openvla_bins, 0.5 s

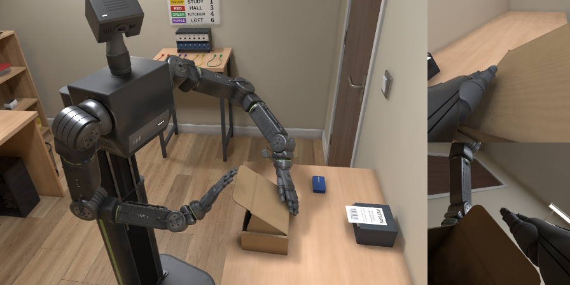R 70 174 1120, 98 12 13, 13 -98 -11, 25, tips 47 87 62, 22 121 81, 3 129 86, -15 122 82, -33 103 71. L 209 203 1213, -47 84 28, -55 -53 65, 25, tips 47 -87 62, 22 -121 81, 3 -129 85, -15 -122 82, -33 -103 72. Base. Camera 912, -6 -84 -54

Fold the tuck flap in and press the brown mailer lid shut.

134 139 134 127 131 124 79 128 128 128 128 128 128 128 128 128 128 128 128 128 128 128 127 129 128 128 128 128 79 128 128 128 128 128 128 128 128 128 128 128 128 128 128 128 128 128 128
